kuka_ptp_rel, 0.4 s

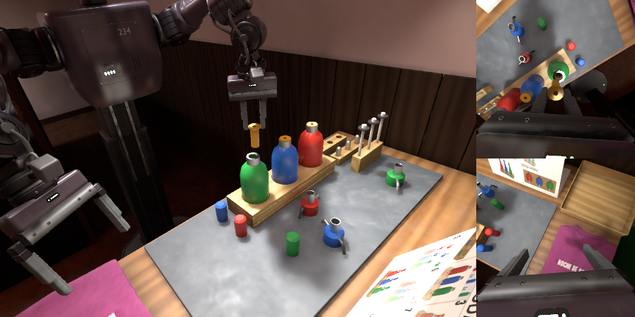R joints 115 49 -123 84 -50 13 -79, 646 -280 254, 39 22 -89, 48 -88 0, 110. L joints 120 24 -121 84 -76 29 -73, 550 151 288, 0 0 -100, -63 -77 0, 32. Torso joints 783. Base. Camera 1024 -270 585, -68 51 -53, 64 76 -8

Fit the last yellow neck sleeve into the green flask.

R: PTP_REL {A1 -0.16, A2 0.04, A3 -0.04, A4 0.01, A5 0.18, A6 -0.09, A7 -0.03}
L: PTP_REL {A1 -0.89, A2 -2.20, A3 -0.91, A4 -0.55, A5 2.21, A6 0.05, A7 2.10}
L: GRIP(26.9)
SET_torso({t1 1.5})
